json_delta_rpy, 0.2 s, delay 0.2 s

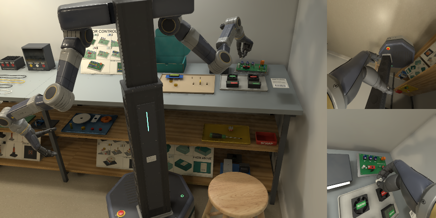R 215 -691 937, 0 2 -100, 31 -95 -1, 2, tips 15 37 124, 23 55 125, 6 54 125, -10 43 56, -22 42 51. L 25 425 748, 26 -89 -38, 48 -23 85, 96, tips 15 12 123, 21 -106 124, 4 -106 125, -13 -107 122, -28 -104 102. Base. Camera -1228 220 1545, 83 -24 -50, -30 -95 -6

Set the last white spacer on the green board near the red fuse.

{"right": {"position": {"x": 9.5, "y": -38.2, "z": -14.0}, "rotation": {"roll": 0.5, "pitch": 0.1, "yaw": -1.4}, "grip": 0.00}, "left": {"position": {"x": 0.3, "y": -0.3, "z": 0.2}}}
